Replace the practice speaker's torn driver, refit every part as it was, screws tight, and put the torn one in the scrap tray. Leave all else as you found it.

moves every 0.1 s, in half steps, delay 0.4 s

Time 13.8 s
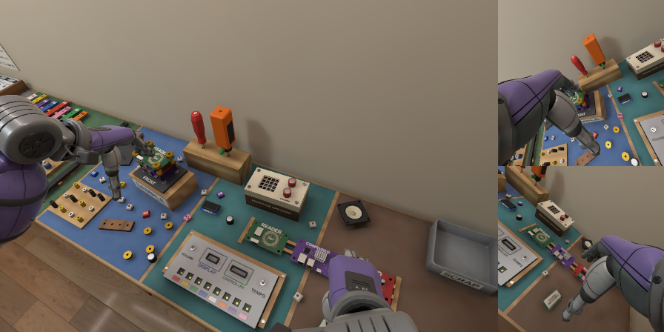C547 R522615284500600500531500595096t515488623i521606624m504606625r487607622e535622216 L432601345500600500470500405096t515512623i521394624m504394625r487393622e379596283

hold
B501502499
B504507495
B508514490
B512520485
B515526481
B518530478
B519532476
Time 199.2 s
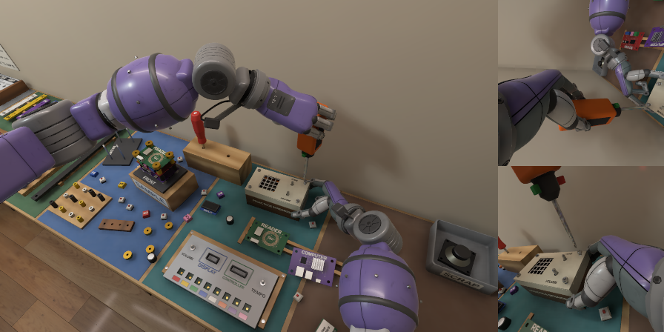C547 R521647354425559530537500593074t515504624i523593626m506593626r489543555e523613248 L522591360547570553424502565036t511476627i523425629m502425631r483425625e411571342

L502502498
L501506496
L501508496
L500506498
L500508500
L500512500
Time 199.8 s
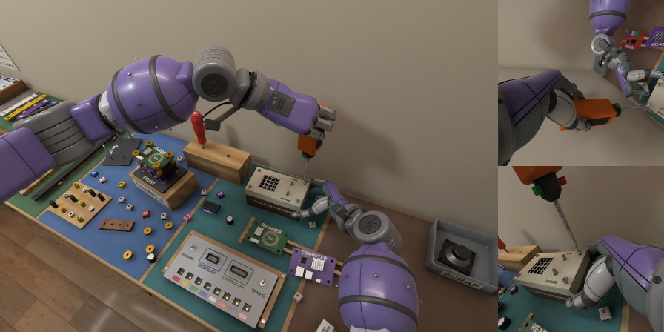C547 R521647354425559530537500593074t515504624i524593626m506593626r489543555e523613248 L522591360547570553424502565036t511476627i523425629m502425631r483425625e412572342

L498514500500498500500
L498520500
L498520500
hold
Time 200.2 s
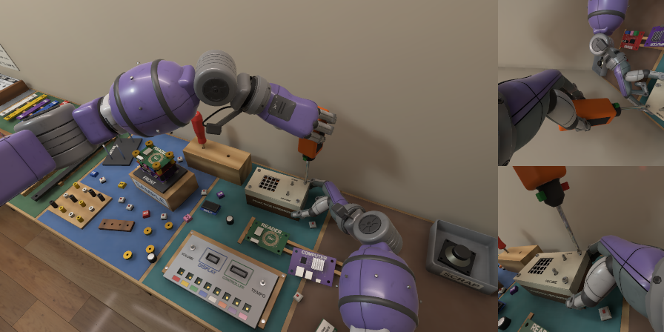C547 R521647354425559530537500593074t515504624i524593626m506593626r489543555e523613248 L523593360548570553424503565036t511476627i522425629m502425631r483425625e412573342

hold
hold
hold
hold
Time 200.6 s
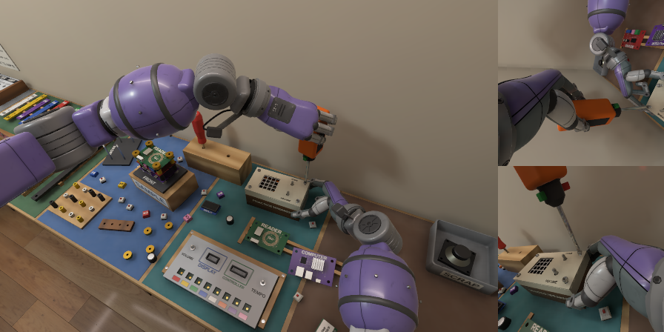C547 R521647354425559530537500593074t515505624i524593626m506593626r489543555e523613248 L523593359548569554424503564036t509476627i522426628m502425631r483424625e411574342

hold
hold
hold
hold
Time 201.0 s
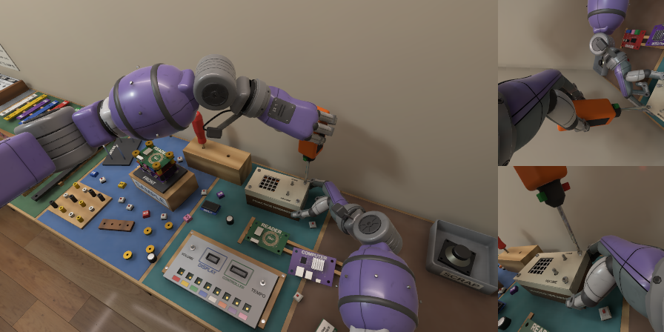C547 R521647354425559530537500593074t515505624i524593626m506593626r489543555e523613248 L523593359548569554424503564036t509476627i522426628m502425631r483424625e411574342

hold
hold
L498516502
hold
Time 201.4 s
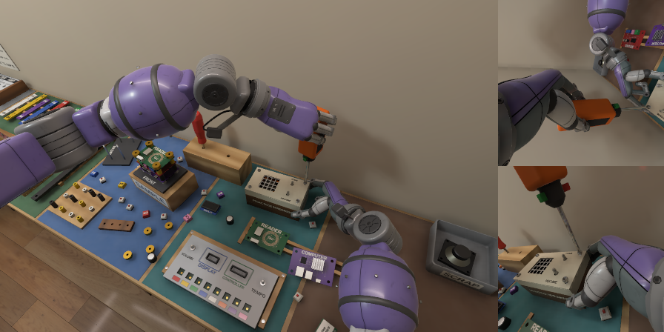C547 R521647354425559530537500593074t515505624i524593626m506593626r489543555e523613248 L523593359548569554424503564036t509476627i522426628m502425631r483424625e411574342

hold
L498516502
hold
hold
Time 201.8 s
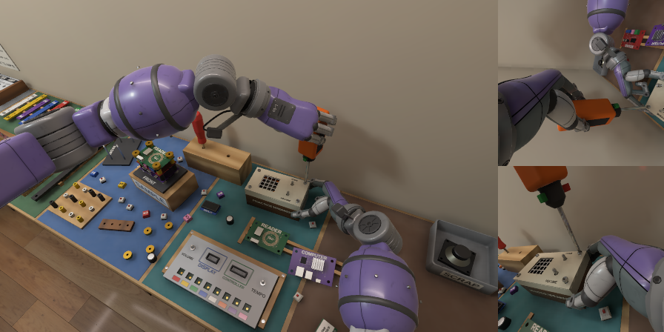C547 R521647354425559530537500593074t515505624i524593626m506593626r489543555e523613248 L523594359548569554424503564036t509476627i522426628m502425631r483424625e411574342

L498518500
hold
hold
hold
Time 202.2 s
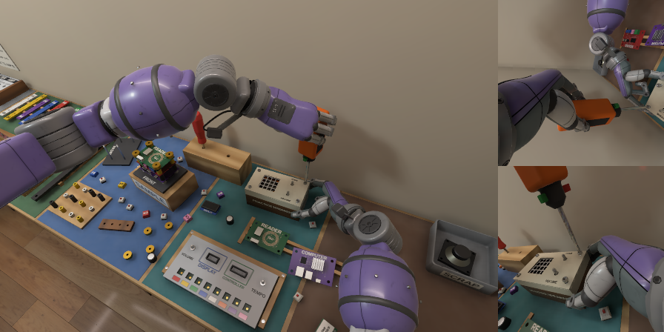C547 R521647354425559530537500593074t515505624i524593626m506593626r489543555e523613248 L523594359548569554424503564036t509476627i522426628m502425631r483424625e411574342

hold
hold
hold
hold
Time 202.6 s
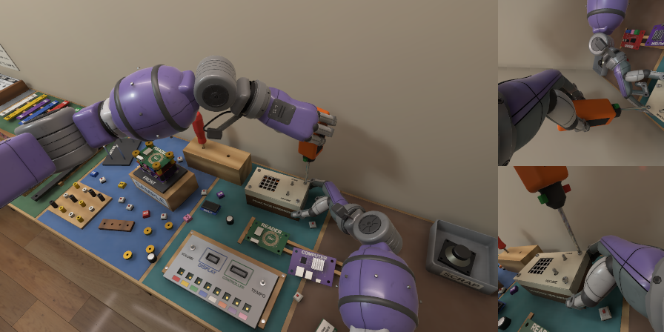C547 R521647354425559530537500593074t515505624i524593626m506593626r489543555e523613248 L523594359548569554424503564036t509476627i522426628m502425631r483424625e411574342

hold
hold
hold
L498516502
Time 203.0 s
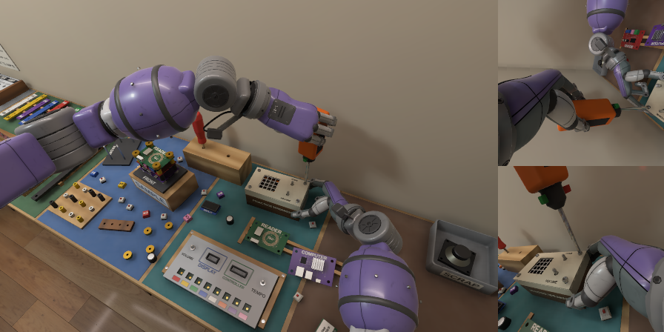C547 R521647354425559530537500593074t515505624i524593626m506593626r489543555e523613248 L523594359548569554424503564036t509476627i522426628m502425631r483424625e411574342

hold
hold
hold
hold
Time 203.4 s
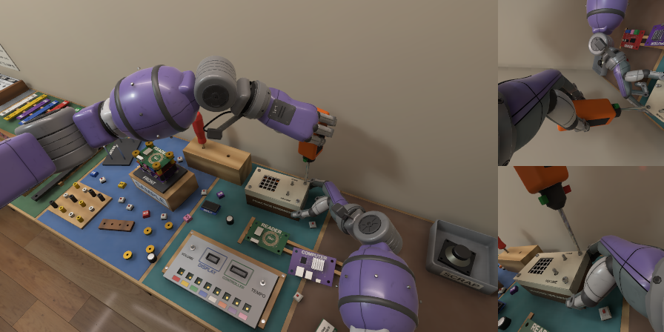C547 R521647354425559530537500593074t515505624i524593626m506593626r489543555e523613248 L523594359548569554424503564036t509476627i522426628m502425631r483424625e411574342

hold
hold
hold
hold
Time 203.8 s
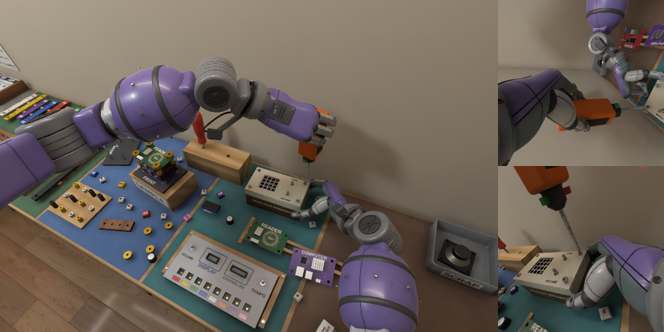C547 R520647354425559530537500593074t515505624i523593626m506593626r489543555e523613248 L523594359548569554423503564036t510476627i522425628m502425631r482425625e411574342

hold
R500500500 L500508498
L500502498498500502500
L504498498498488502500
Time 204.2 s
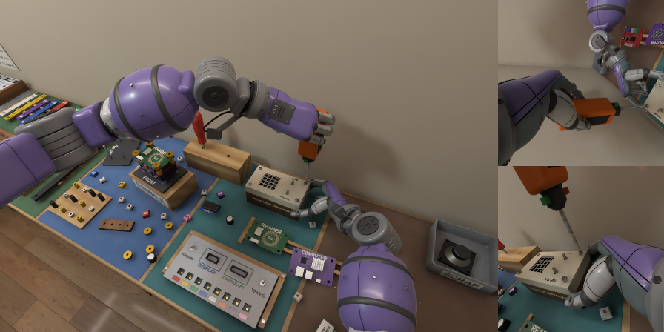C547 R520647354426559531538499592074t517504624i523594625m505593626r489543555e523613247 L522594360547569555422503563036t512475627i522424629m502424631r482425625e411574342

L505496495500476500500
L505494495502476498500
Rt501546490i498473499 L503490496500480498500
L502486498500484500500
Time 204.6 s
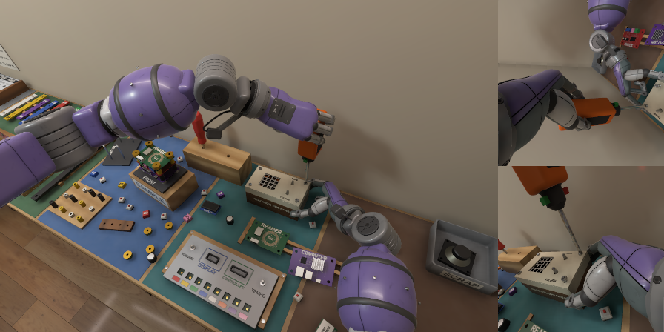C547 R521647354425559531538499592074t517504624i523594625m506593626r489543555e523613247 L522594360543571556419502559036t512475627i522424629m502424631r483425625e412573342

L502484498500488500500
L499480496
L495476491500504500500
L483484478500514500500
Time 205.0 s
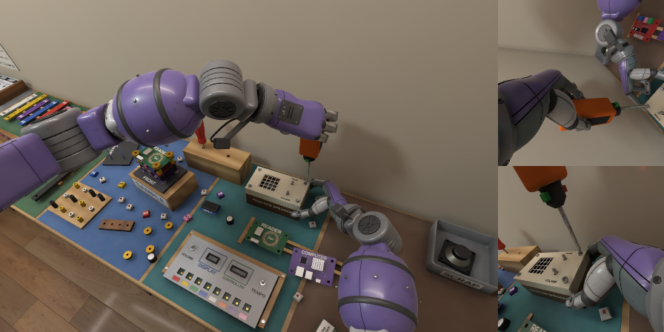C547 R521647354425559531537499593074t515505624i523594626m506593626r489543555e523613248 L523592359533570563411502545036t512475627i523424629m502424631r483425626e414574341

L473492463500522498500
L466496454500528498500
L468498454500528500500
L478510467500520500500
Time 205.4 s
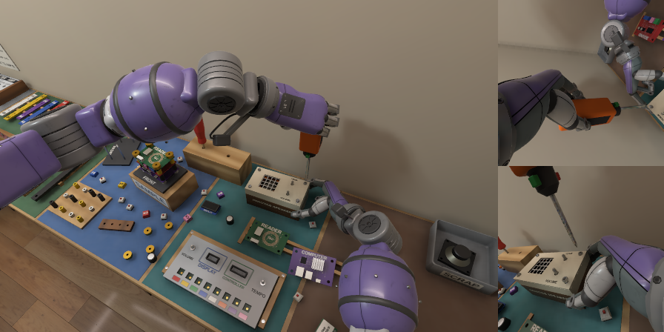C547 R521647354425559530537500593074t515505624i523593626m506593626r489543555e523613248 L522588357535570562412502547036t512475627i523424629m502424631r483425626e413572342

L488518481498512500500
L495514493
hold
hold
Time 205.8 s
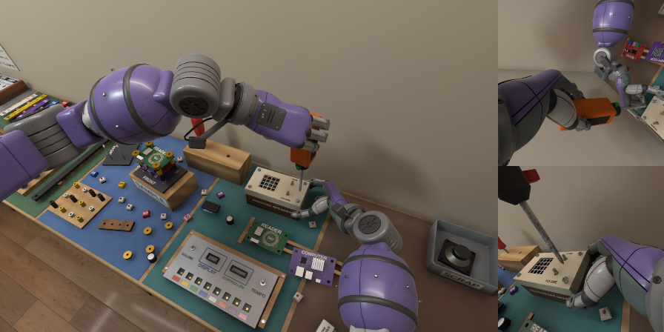C547 R521647354425559530537500593074t515505624i523594626m506593626r489543555e523613248 L516589348546570555422503562036t512475627i523424629m502424631r483425626e405574343

hold
L500502502
L500506502e496498502
L500510500
L500510500
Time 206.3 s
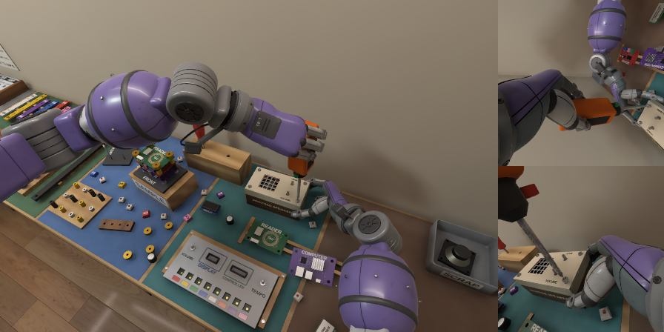C547 R521647354425559530537500593074t515505624i523594626m506593626r489543555e523613248 L515591347547571553423503564036t512475627i523424629m502424631r483425626e404575343

L500514500
L498516500
hold
L498514500500500502500
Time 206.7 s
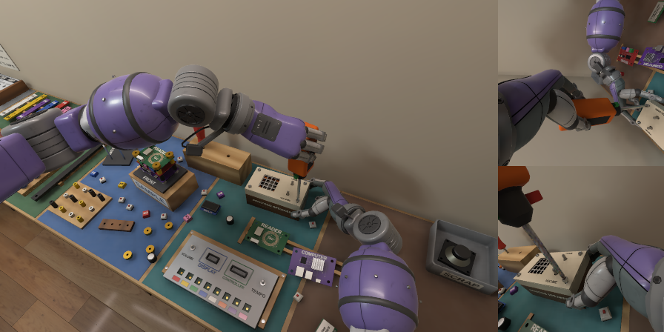C547 R521647354425559530537500593074t515505624i523594626m506593626r489543555e523613248 L516593347547570553423503564036t512475627i523424629m502424631r483425626e404575343

hold
hold
hold
hold
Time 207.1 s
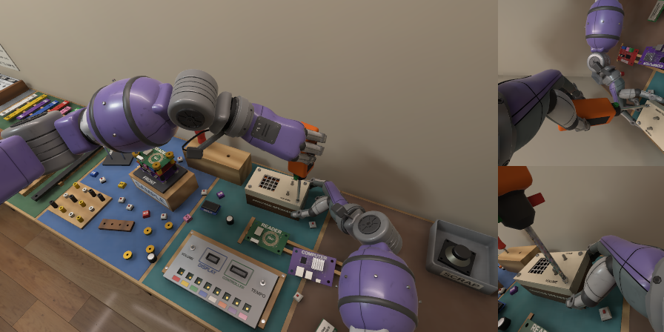C547 R521647354425559530537500593074t515505624i523594626m506593626r489543555e523613248 L516593347548569553423504564036t511475627i522425628m502424631r483424626e404576342

hold
hold
hold
hold
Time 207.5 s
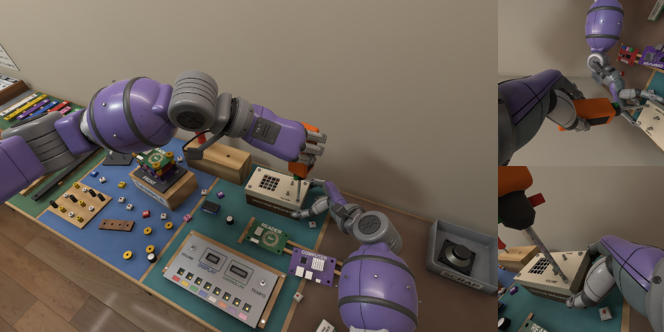C547 R521647354425559530537500593074t515505624i523594626m506593626r489543555e523613248 L516593347548569553423504564036t511475627i522425628m502424631r483424626e404576342

hold
hold
hold
hold
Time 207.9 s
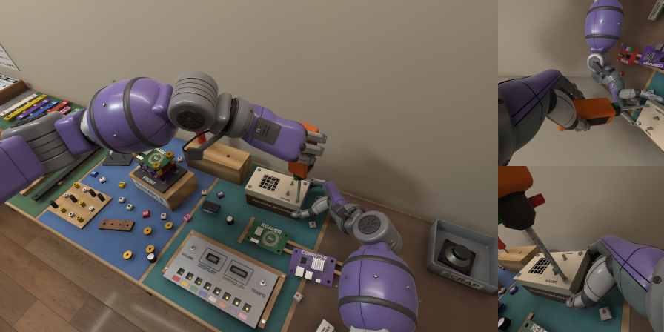C547 R521647354425559530537500593074t515505624i523594626m506593626r489543555e523613248 L516593347548569553423504564036t511475627i522425628m502424631r483424626e404576342

L498512502
hold
hold
L498512500
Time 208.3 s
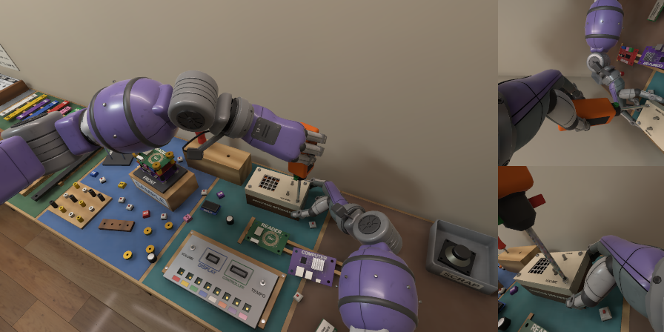C547 R521647354425559530537500593074t515505624i523594626m506593626r489543555e523613248 L516593347548569553423504564036t511475627i522425628m502424631r483424626e404576342

hold
hold
L498514502
hold
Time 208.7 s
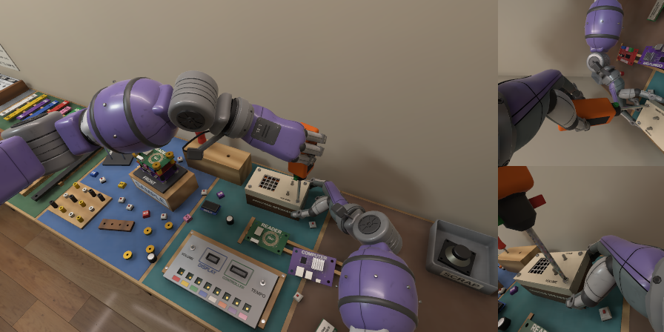C547 R521647354425559530537500593074t515505624i523594626m506593626r489543555e523613248 L516594347548569553423504564036t511475627i522425628m502424631r483424626e404576342

hold
hold
hold
hold
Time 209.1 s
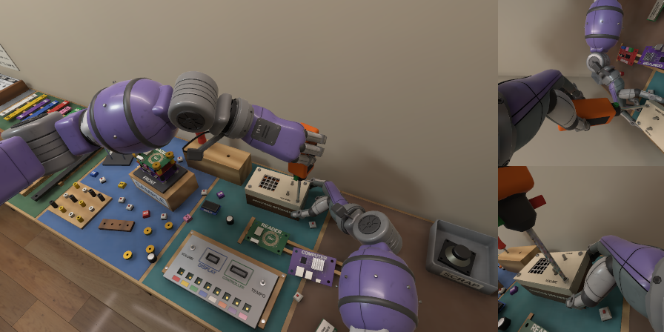C547 R521647354425559530537500593074t515505624i523594626m506593626r489543555e523613248 L516594347548569553423504564036t511475627i522425628m502424631r483424626e404576342

hold
hold
L498514500
hold
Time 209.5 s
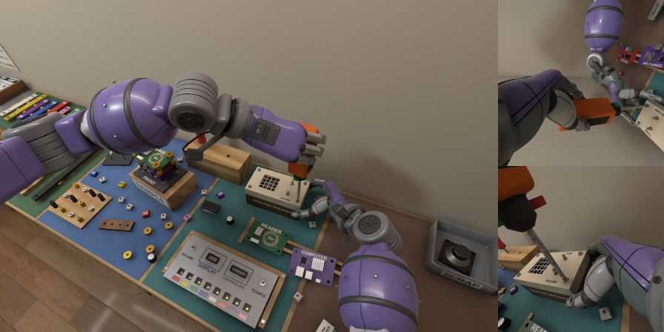C547 R521647354425559530537500593074t515505624i523594626m506593626r489543555e523613248 L516594347548569553423504564036t511475627i522425628m502424631r483424626e404576342

L498514502
hold
hold
hold
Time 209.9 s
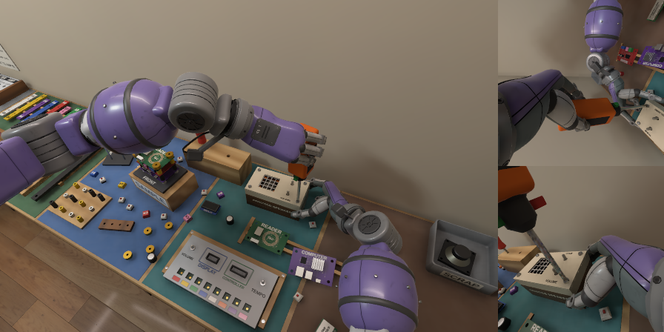C547 R521647354425559530537500593074t515505624i523594626m506593626r489543555e523613248 L516594347548569553423504564036t511475627i522425628m502424631r483424626e403576342

hold
hold
hold
hold
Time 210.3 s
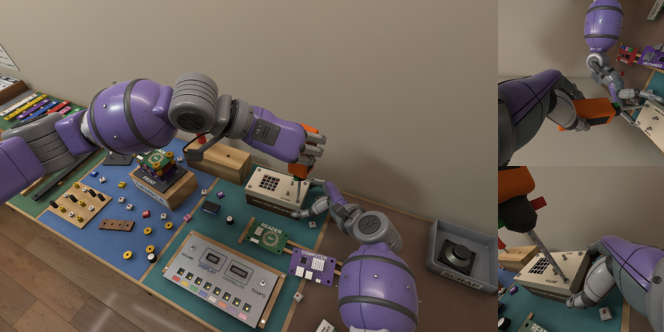C547 R521647354425559530537500593074t515505624i523594626m506593626r489543555e523613248 L516594347548569553423504564036t511475627i522425628m502424631r483424626e403576342

hold
hold
hold
L500514500
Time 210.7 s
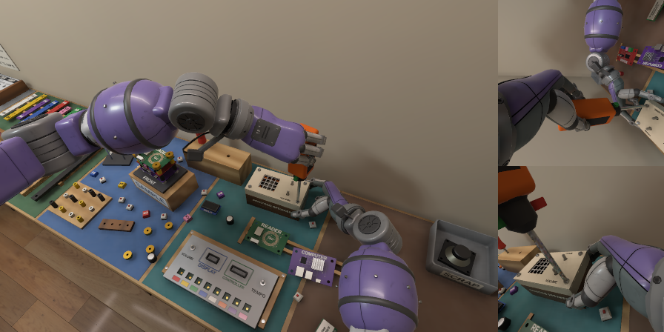C547 R521647354425559530537500593074t515505624i523594626m506593626r489543555e523613248 L516594347548569553423504564036t511475627i522424628m502424631r483424626e403576342

hold
hold
hold
Rt500524498i500486501m500487499 L500506500
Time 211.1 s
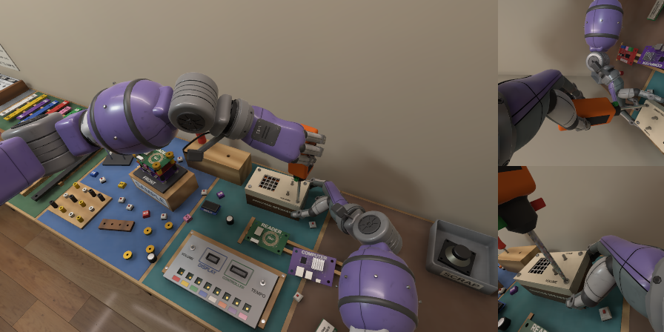C547 R520647354425559530537500593074t515505624i523594625m506593626r489543555e523613248 L515594347547569554422504563036t513474627i522423629m502424631r482425626e404576342

Rt499500500i500500501m500499500 L500500500498500502500
Rt500499500i500501500m500501500 L502496498498488500500
Rt500499500i500502500m500502500 L503494496500478500500
Rt500499500i500502500m500502500 L503492496502476498500
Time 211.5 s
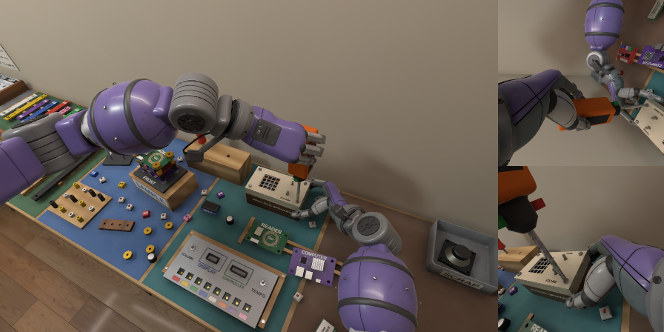C547 R520647354425559531538499592074t515504624i523594625m505593626r489543555e523613247 L515594347547570554422503563036t513474627i522423629m502424631r482425626e404576342

Rt500499500i500503500m500503500 L504488498502478498500
Rt500491499i500506500m500508500r500499504 L502488498500484500500
Rt500490500i500508499m501509500r500499505 L502486498500488500500
Rt500493500i501506499m501506500r501499505 L500480498500492500500
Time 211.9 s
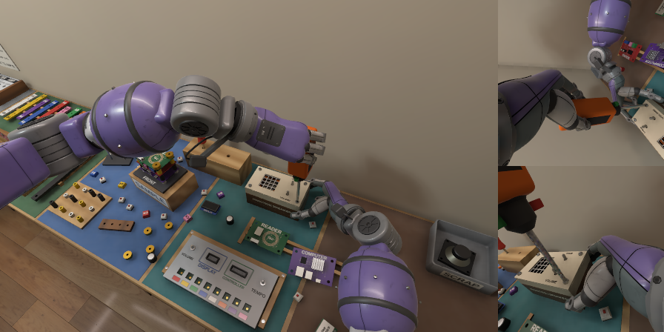C547 R521647354425559530537500593080t516501624i523597626m505595626r489543555e523613247 L516593347538570560414503551036t512475627i523424629m502424631r483425626e407577342

Ri501503499m501500499r501499506 L500476498
Rt500502500m500497499 L500482498
Rm500497500r500499504
L500498500
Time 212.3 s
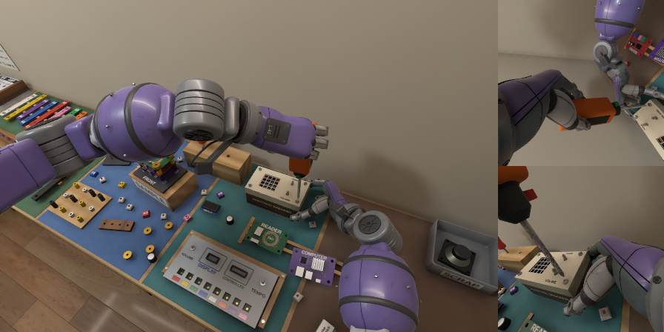C547 R521647354425559530537500593096t515491624i523605625m506604626r490542560e523613248 L516590347532570564409503542036t512475627i523424629m502424631r483425626e410577341

hold
R502498498t500504500i500497501m500497500r500500501 L496498501500502500500
R513484494t500506500i500491501m500496500 L480492503500514500500
R525466489t500506500i500488501m500496500 L461484507500524500500
R532454486t499504500i500502499m500495500 L453480508500528498500
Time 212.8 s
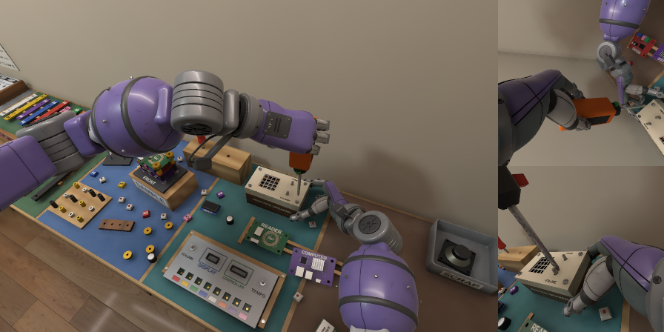C547 R520647354425559530537500593095t515493624i524606624m506601626r490540565e523613248 L516588347532570564409503542036t512475627i523424629m502424631r483425626e410576342

R536452485t499503501i500504500m500499500 L454480506500528498500
R530450486500502502500t500508501i500498501m500496500r500500499 L472486506500518500500
R518448486499504506500t500501500i500496500m500498500r500499500
R498440488498508514500t500499500i500496500r500500501e519492475
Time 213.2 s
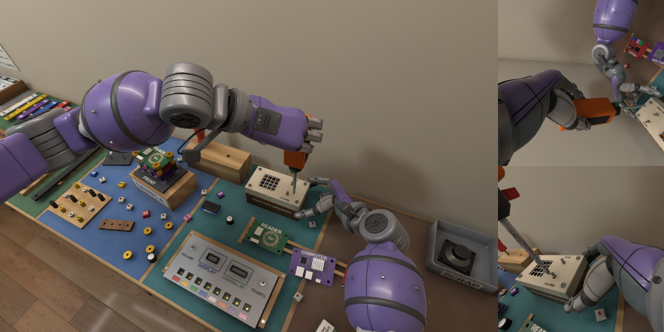C547 R524642353425559530537500593082t516499624i524595626m506597626r490540566e527611246 L510586347539570559415503553036t512475627i523424629m502424631r483425626e401573343

R478430489497512521500i500498499r500500501
R464416488497516527500i500499500
R462410489498518529500t500507500i500498500m500497499r500500499
R462410489496518531500t501515500i500496501m500493499r500500497
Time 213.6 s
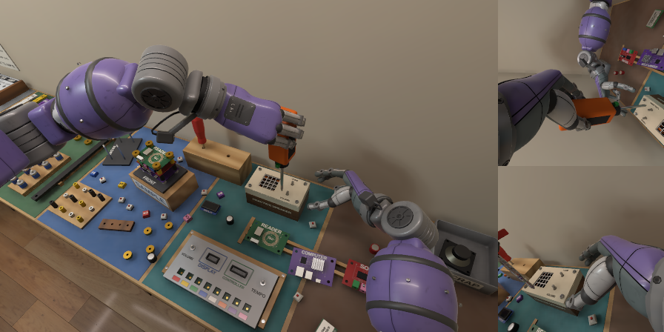C547 R530630350424557532539501592076t515504625i524596626m506593625r490540566e531609242 L506584348546570555421504562036t512475627i523424629m502424631r483425626e396572344

R464414488496518529500t501519499i500493501m500491499
R468430490497514523500t500493500i500499500m500503501r500500501
R477448493498510516500m500506501r500500502
R487470496499506510500i500503499
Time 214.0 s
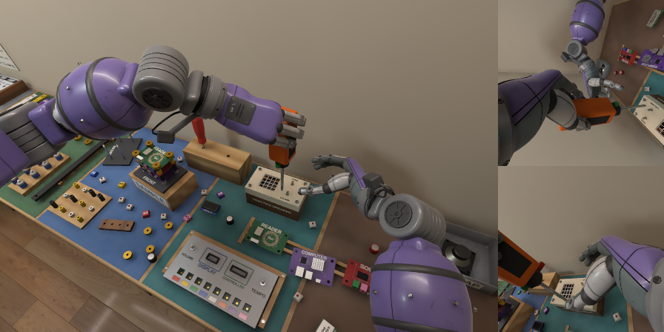C547 R522611348419543540549512586073t515505625i524595626m506591625r490540566e533609236 L506584348546570555421503562036t512475627i523424629m502424631r483425626e396572344

hold
hold
hold
R485504508
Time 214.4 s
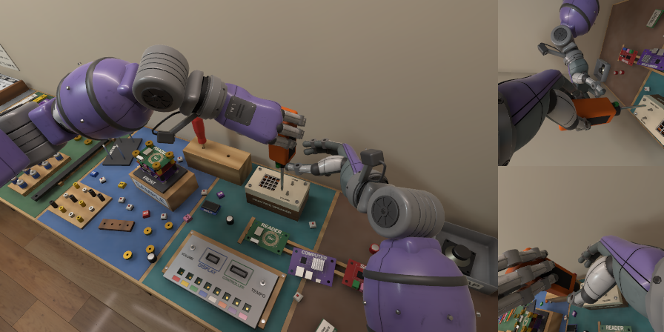C547 R516597346418531548555522581073t515504625i524592626m506592626r490540566e533609235 L506584348546570555421503562036t512475627i523424629m502424631r483425626e396572344

R472510516500502500500
R468512518
R470510516
R481506510
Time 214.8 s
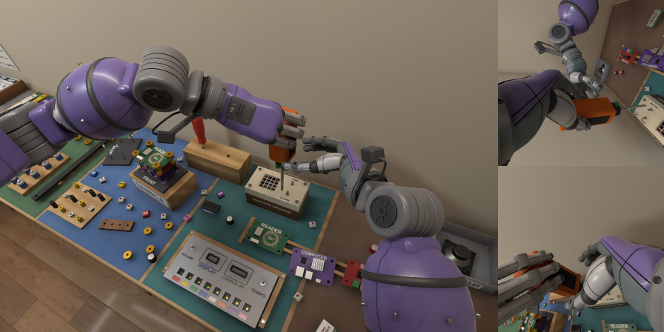C547 R515597346418531548555523580077t515501625i524593625m506593625r490540566e533610236 L506584348546570555421503562036t512475627i523424629m502424631r483425626e396572344

hold
hold
hold
hold
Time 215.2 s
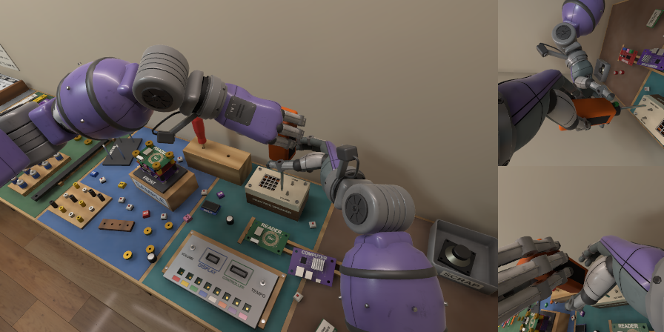C547 R509599350418531548556522580077t515501625i524593625m506593625r490540566e529612238 L506584348546570555421503562036t512475627i523424629m502424631r483425626e396572344

Ri500497500m500497500
Rt500506500i500492500m500492500
Rt500509500i500488500m500488500
Rt500509500i500488500m500488500
Rt500509500i500488500m500488500
Rt500508500i500495500m500501500
Rt500508499i500495500
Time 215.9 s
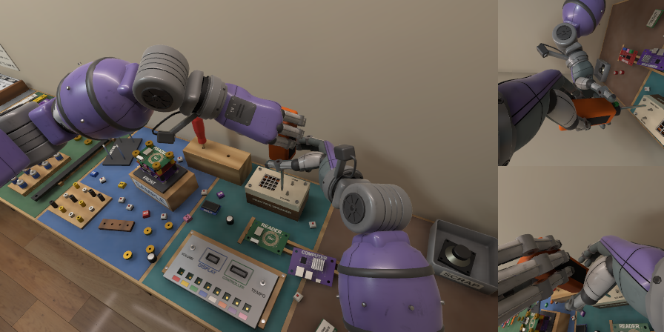C547 R509599350418531548556522580069t515504625i524587625m506588626r490540566e529612238 L506584348546570555421503562036t512475627i523424629m502424631r483425626e396572344

Rt500500499i500498500m500495499
Rt501506499i500494499m500487497r500500498
Rt502515498i499491498m500483496r500500497
Rt502520497i499491498
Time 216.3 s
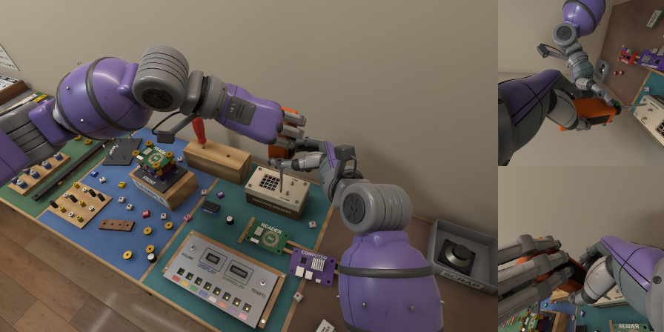C547 R509599350418531549556522580050t515513625i524575625m506581626r490540566e529612238 L506584348546570555421503562036t512475627i523424629m502424631r483425626e396572344

Rt501522496i499489498m500488498r500500497
Rr500500497
Rt502522496i499489498m499488498
Rt502522496i499490498m499489497r500500497
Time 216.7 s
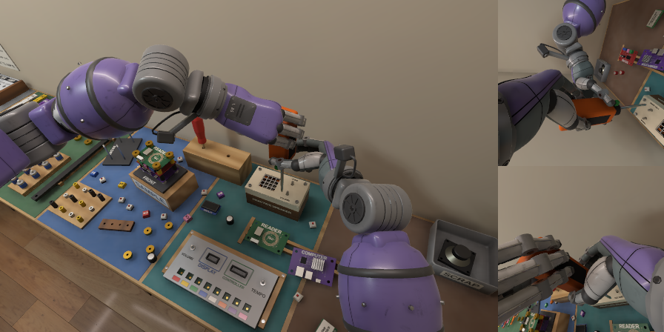C547 R509599350418531548556522580039t515516624i523569624m506573624r490540564e529612238 L506584348546570555421504562036t512475627i523424629m502424631r483425626e396572344

Rt501515497i499494498m499493498
Rt500505499i500498499m500498499r500500501
Rt500499500i500501500m501501500
Ri500502500m501501500
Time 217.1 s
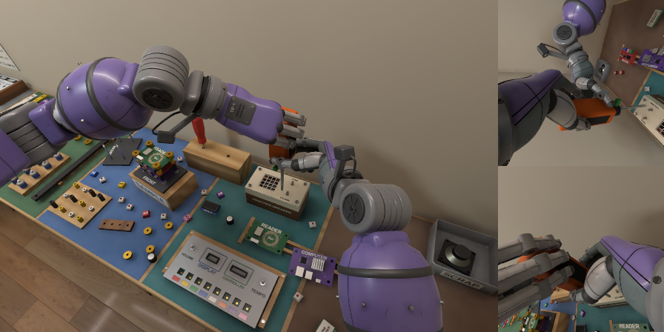C547 R509599350418531549556522580038t515516624i523568625m506571625r490540560e529612238 L506584348546570555421503561036t512475627i523424629m502424631r483425626e396572344

Rt500499500i500502500m500502500
Rt500498500i500503500m500503500
Rt500495500i500507500m500507500r500500501
Rt501490500i500514500m500512500r500500503
Ri500515500m500512500r500500504
Rt500495500
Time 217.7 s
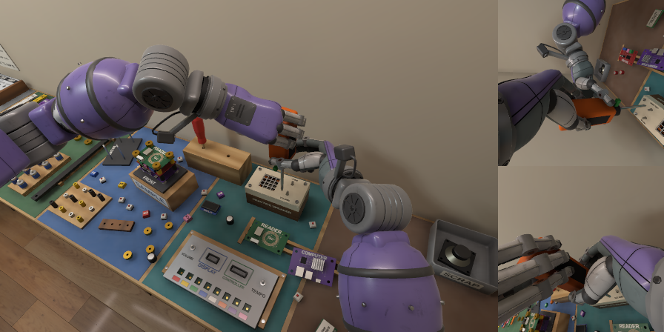C547 R509599350418531549556522580044t514514624i523571625m507574625r490540561e529612238 L506584348546570555421503562036t512475627i523424629m502424631r483425626e396572344

Rt500499500r500500502
hold
hold
hold
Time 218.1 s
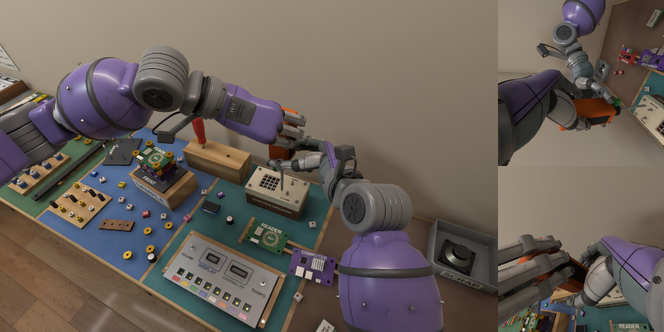C547 R509599350418531548556522580067t515505624i523586625m507587625r490540565e529612238 L506584348546570555421503562036t512475627i523424629m502424631r483425626e396572344

R517494490t500506500i500493500m500494500
R532490480t500511500i500488500m500489500
R537488475500500498500t500512500i500487500m500488500
R535492473499498494500t500511500i500489500m500488500
R527506472498496484500t500510500i500496500m500495500
R514522470494496472500t500503500i500497500m500495500 L498498500
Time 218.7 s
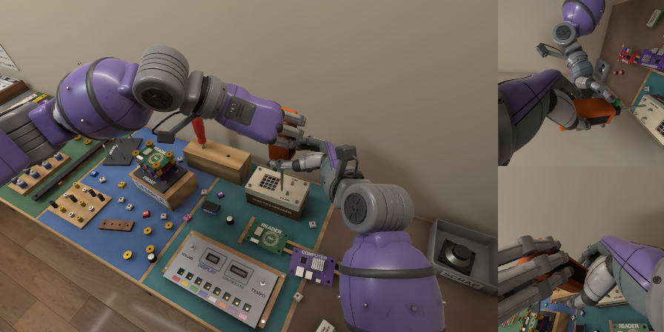C547 R512598348418531549556522580062t515508624i523584625m507585625r490540566e531611236 L506584348546570555421503562036t512475627i523424629m502424631r483425626e396572344

R508530469494496467500t500503500 L488500514
R506532471494496467500t500502499 L474500530502498500500e470492502
R504532471494496467500t501510498i500495500m499495499r500500498 L460502547502496500500e456492500
R502532471493496465500t500503500i500499500m500499500r500500501 L451502561500496498500e449494496
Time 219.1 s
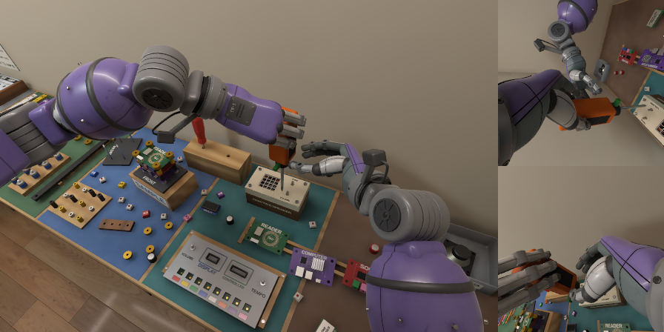C547 R518599343420538547556519581036t515521625i523572625m507573625r490540566e535608231 L506584348546570555421503562036t512475627i523424629m502424631r483425626e396572344

R504532471495494464500t500508499i500497500m500496499r500500499 L442504570500494500500
R504532471493494465500t499496501i500502500m500503500r500500501 L439506572500494500500
R504532471493496465500m500502501 L439506574500494500500
R502534469493496465500m500503501 L439504574500494500500
